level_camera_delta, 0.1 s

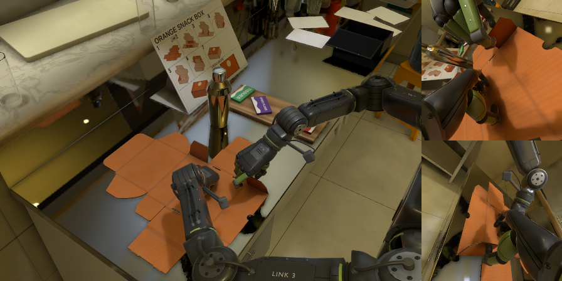R 98 852 757, -17 98 12, -81 -8 -58, 29, tips 16 16 107, 16 78 107, 6 44 74, -10 41 66, -22 39 60. L -30 911 761, -19 97 15, -55 2 -83, 29, tips 15 -17 107, 16 -78 107, 6 -44 75, -10 -41 66, -22 -39 59. Base. Camera 911, -1 67 74, 100 1 0

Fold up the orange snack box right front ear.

R493511491501497499501t500499499i500499500m500501501r500500500l500500500 L501521497499501500502t499501502i500500502m500500500r500500500l500500500 B500500500
